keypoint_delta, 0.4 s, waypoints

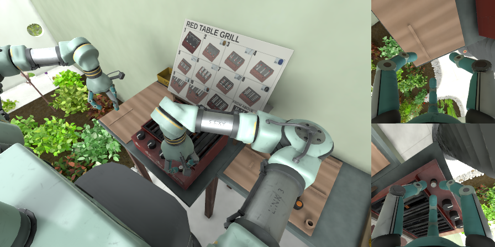R -54 555 292, 0 100 0, -98 0 20, 30, tips 0 -24 147, 20 11 147, -20 12 146. L -365 536 581, 0 100 0, 78 0 -62, 74, tips 0 45 147, 39 -22 146, -39 -23 146. Base. Camera 676, -5 77 64, 100 7 0

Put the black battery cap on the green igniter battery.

R571488480505500527497500471t500497500i503502500m497502500 Lt500500500i501500501m500500500 B500500500
